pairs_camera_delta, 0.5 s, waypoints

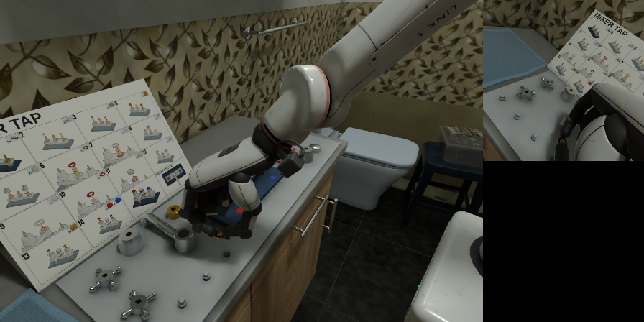R -41 136 511, -2 90 43, -97 -13 21, 3, tips 24 48 155, 26 81 157, 9 63 91, -15 59 82, -31 59 74. Base. Camera 453, -2 -86 -52

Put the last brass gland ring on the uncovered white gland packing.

position x=+72 y=-146 z=+110 rotation rx=+0.0 ry=+0.2 rz=-0.4 grip=-3 thumb thumb_x=+1 thumb_y=+4 thumb_z=-2 index index_x=+1 index_y=-4 index_z=-2 middle middle_x=+0 middle_y=+0 middle_z=+0 ring ring_x=+0 ring_y=+0 ring_z=+0 little little_x=+1 little_y=-1 little_z=+1 | base forward=+0 left=+0 turn_left=+0.0
